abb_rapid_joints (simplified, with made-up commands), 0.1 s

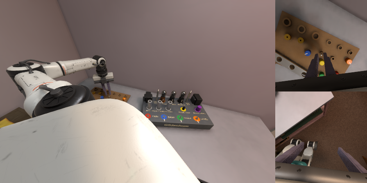R joints 110 63 -77 123 -65 110 -114, 330 -260 1092, 0 0 -100, 0 -100 0, 128. L joints 95 122 -103 95 -93 81 -130, 161 666 863, 0 0 -100, 97 -23 0, 19. Torso joints 359. Base. Head 62 40. Camera 110 75 1338, 36 68 -64, 88 -47 0
T_ROB_R: MoveAbsJ [109.8,62.7,-77.2,122.9,-64.6,109.7,-114.2], v10, fine, tool0;
T_ROB_R: g_MoveTo 128.0;
T_ROB_L: MoveAbsJ [94.9,121.9,-102.7,94.6,-93.4,81.5,-129.9], v10, fine, tool0;
T_ROB_L: g_MoveTo 18.6;
Set_torso [359.0];
Set_base [0.0,0.0,0.0];
Set_head [62.0,39.9];

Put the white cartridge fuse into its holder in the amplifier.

T_ROB_L: MoveAbsJ [94.9,121.7,-104.2,94.6,-93.4,80.0,-129.7], v60, fine, tool0;
